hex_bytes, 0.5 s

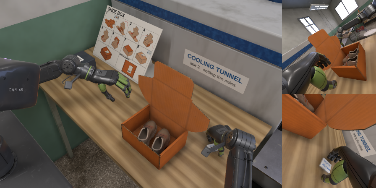R 290 754 525, 18 98 10, -27 -5 96, 54, tips 14 12 125, 21 81 125, 4 81 125, -12 81 121, -28 84 109. L -84 615 661, 46 88 -8, -87 47 13, 55, tips 15 -12 124, 21 -82 126, 5 -81 125, -13 -81 122, -28 -84 110. Base. Camera 770, 0 67 74, 100 0 0

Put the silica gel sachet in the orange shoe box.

80080080080080080073E8098027F380080080080080080080080080080080080065C87581BB7D6276296D1800800800800800800800800800800800800800800800800800800
